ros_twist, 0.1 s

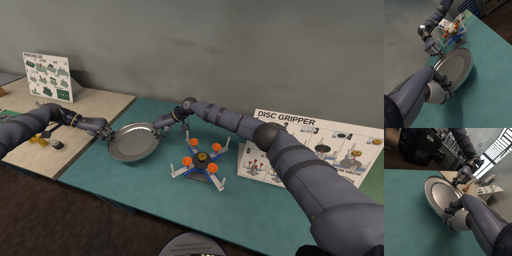R 563 128 82, -1 24 -97, -2 97 24, 0, tips 15 42 124, 24 54 125, 7 54 125, -10 40 61, -21 40 55. L 557 374 83, 0 -24 -97, -3 97 -24, 0, tips 15 -40 124, 24 -52 126, 6 -53 125, -10 -40 60, -21 -40 55. Base. Head -3 46. Camera 132 -3 582, 69 -4 -72, -5 -100 0

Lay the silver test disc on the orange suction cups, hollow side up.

right_twist: {linear: {x: -0.005, y: 0.006, z: 0.081}, angular: {x: 0.00, y: 0.00, z: 0.00}}
right_gripper: {position: 0.000}
right_thumb: {thumb_x: 0.000, thumb_y: 0.000, thumb_z: 0.000}
right_index: {index_x: 0.000, index_y: 0.000, index_z: 0.000}
right_middle: {middle_x: 0.000, middle_y: 0.000, middle_z: 0.000}
right_ring: {ring_x: 0.000, ring_y: 0.000, ring_z: 0.000}
right_little: {little_x: 0.000, little_y: 0.000, little_z: 0.000}
left_twist: {linear: {x: -0.003, y: 0.003, z: 0.076}, angular: {x: 0.00, y: 0.00, z: 0.00}}
left_gripper: {position: 0.000}
left_thumb: {thumb_x: 0.000, thumb_y: 0.000, thumb_z: 0.000}
left_index: {index_x: 0.000, index_y: 0.000, index_z: 0.000}
left_middle: {middle_x: 0.000, middle_y: 0.000, middle_z: 0.000}
left_ring: {ring_x: 0.001, ring_y: -0.009, ring_z: -0.017}
left_little: {little_x: -0.003, little_y: -0.008, little_z: -0.012}
cmd_vel: {linear: {x: 0.000, y: 0.000}, angular: {z: 0.00}}
head: {pan: 0.00, tilt: 0.00}
